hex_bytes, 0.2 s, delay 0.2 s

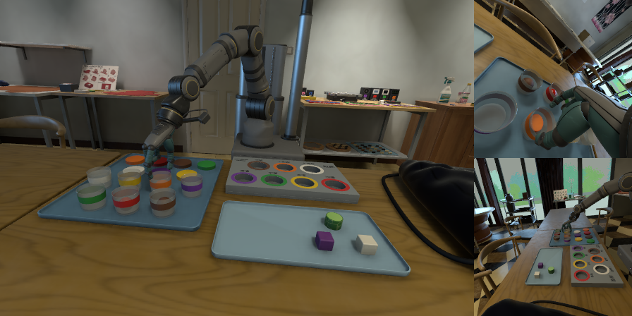R -180 235 509, 0 100 0, -54 0 -84, 34, tips 11 8 104, 17 71 105, 5 37 53. Base. Camera 299, 2 36 93, 100 -4 0

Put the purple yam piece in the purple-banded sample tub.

88A7F27788018007E4AC880080D8008017E5800800800800800800800
